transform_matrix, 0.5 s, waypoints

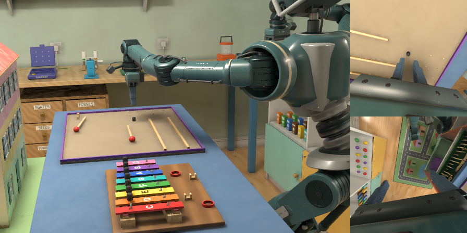R 340 -241 228, 0 0 -100, 0 100 0, 110. L 629 276 87, 0 0 -100, 86 -51 0, 23. Base. Camera -797 1328 505, 72 -64 -26, -67 -74 -2
right matrix: -1.000 0.000 0.000 0.340 0.000 1.000 0.000 -0.241 0.000 0.000 -1.000 0.228; gripper: 0.110
left matrix: 0.515 0.857 0.003 0.629 0.857 -0.515 -0.005 0.276 -0.003 0.005 -1.000 0.087; gripper: 0.023
base: 0.000 0.000 0.000

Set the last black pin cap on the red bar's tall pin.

left matrix: 0.514 0.857 0.009 0.629 0.858 -0.514 0.000 0.277 0.004 0.008 -1.000 0.024; gripper: 0.026
